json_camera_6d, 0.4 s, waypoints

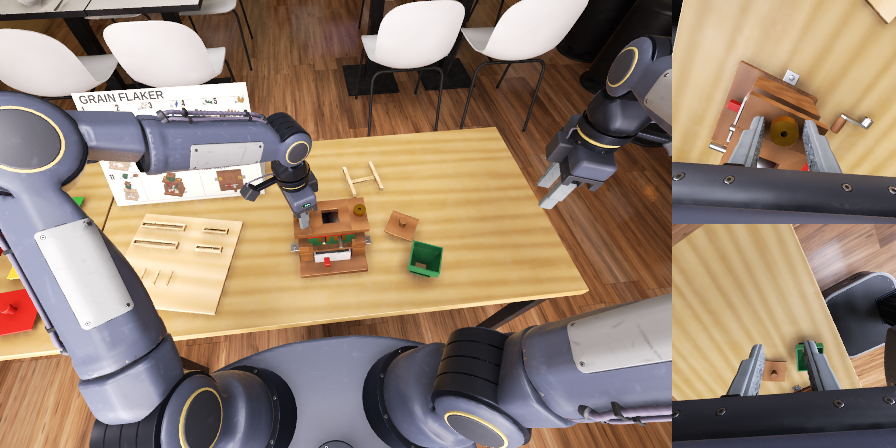R 375 -58 551, 0 54 84, -29 80 -52, 40. L -82 -20 702, 1 54 84, -47 -74 48, 40. Base. Camera 733, 0 -54 -84
{"right": {"position": [0.375, -0.058, 0.551], "rotation": [0.958, 0.243, -0.156, -0.288, 0.804, -0.519], "gripper": 0.040}, "left": {"position": [-0.082, -0.020, 0.702], "rotation": [-0.884, 0.399, -0.244, -0.468, -0.744, 0.478], "gripper": 0.040}, "base": [0.000, 0.000, 0.000]}

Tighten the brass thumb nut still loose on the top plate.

{"right": {"position": [0.375, -0.058, 0.551], "rotation": [0.958, 0.243, -0.155, -0.288, 0.805, -0.519], "gripper": 0.040}, "left": {"position": [-0.081, -0.020, 0.702], "rotation": [-0.174, 0.834, -0.524, -0.985, -0.146, 0.094], "gripper": 0.040}, "base": [0.000, 0.000, 0.000]}
